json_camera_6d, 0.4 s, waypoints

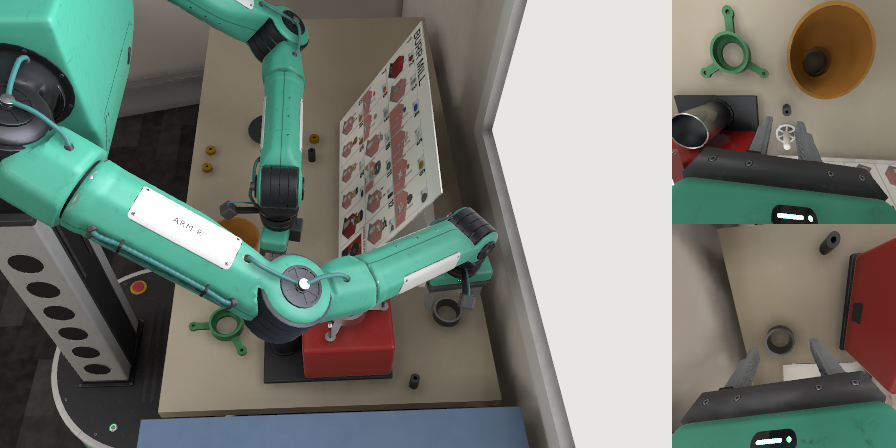R 219 146 1229, -2 61 79, -99 10 -10, 74. L -117 62 1265, -9 60 79, 12 -78 61, 34. Base. Camera 1887, 0 -61 -79
{"right": {"position": [0.219, 0.146, 1.229], "rotation": [0.139, 0.783, -0.607, -0.990, 0.099, -0.099], "gripper": 0.074}, "left": {"position": [-0.117, 0.062, 1.265], "rotation": [-0.988, -0.156, 0.000, 0.124, -0.785, 0.607], "gripper": 0.034}, "base": [0.000, 0.000, 0.000]}

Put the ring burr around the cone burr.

{"right": {"position": [0.228, 0.149, 1.256], "rotation": [0.052, 0.789, -0.612, -0.999, 0.035, -0.040], "gripper": 0.074}, "left": {"position": [-0.121, 0.075, 1.294], "rotation": [-0.958, -0.278, 0.071, 0.265, -0.761, 0.592], "gripper": 0.034}, "base": [0.000, 0.000, 0.000]}
